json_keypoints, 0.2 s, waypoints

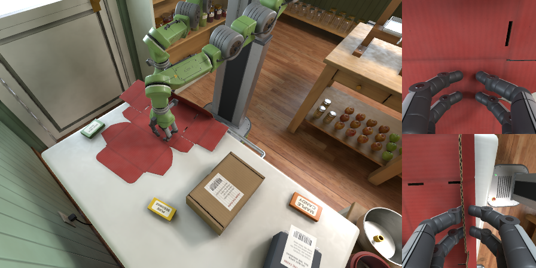R 506 -59 961, -13 0 -99, -99 -2 13, 0, tips 18 -7 146, 18 5 143, -18 6 143, -18 -6 146. L 671 55 906, 1 0 -100, 1 100 0, 18, tips 19 17 144, 18 -17 145, -18 -18 145, -18 18 145. Base. Camera 1022 451 1623, -50 -31 -81, -58 81 5
{"right": {"points": [521.4, -59.0, 1079.9, 516.0, -58.9, 959.6, 496.1, -59.3, 962.1], "thumb": [18.4, -6.7, 145.9], "index": [18.4, 5.3, 143.1], "middle": [-18.4, 6.0, 143.4], "ring": [-18.4, -6.2, 145.8]}, "left": {"points": [669.5, 55.5, 1025.8, 671.2, 74.2, 905.8, 670.8, 36.3, 905.9], "thumb": [18.6, 17.2, 144.5], "index": [18.4, -16.7, 144.6], "middle": [-18.4, -17.6, 145.0], "ring": [-18.4, 18.3, 145.0]}, "base": [0.0, 0.0, 0.000]}

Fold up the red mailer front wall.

{"right": {"points": [547.6, -58.2, 1154.1, 545.1, -58.2, 1033.7, 525.2, -58.3, 1035.8], "thumb": [18.4, 24.5, 123.0], "index": [18.4, -33.6, 113.1], "middle": [-18.4, -33.6, 113.6], "ring": [-18.4, 35.0, 110.5]}, "left": {"points": [665.8, 55.8, 1010.0, 665.6, 79.0, 890.1, 665.6, 33.3, 889.9], "thumb": [18.7, 20.5, 146.1], "index": [18.4, -20.2, 146.3], "middle": [-18.4, -21.0, 146.7], "ring": [-18.4, 20.3, 146.6]}, "base": [0.6, 0.0, 0.000]}
